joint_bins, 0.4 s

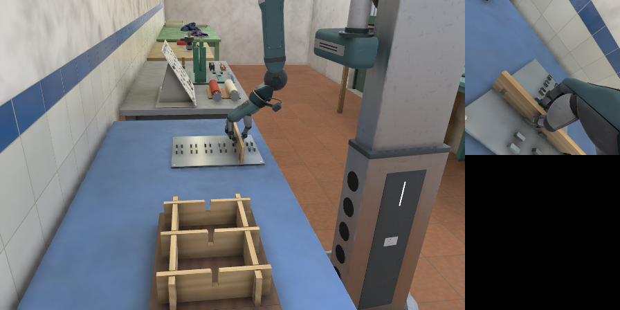R joints -75 67 120 -45 -10, 164 424 47, 11 -1 -99, 12 99 0, 5, tips 15 35 124, 21 55 125, 4 55 125. Torso joints 839. Base. Camera -958 726 507, 88 -22 -41, -24 -97 2

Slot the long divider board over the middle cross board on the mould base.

128 108 142 134 128 0 128 128 128 128 128 128 128 128 128 128 128 128 128
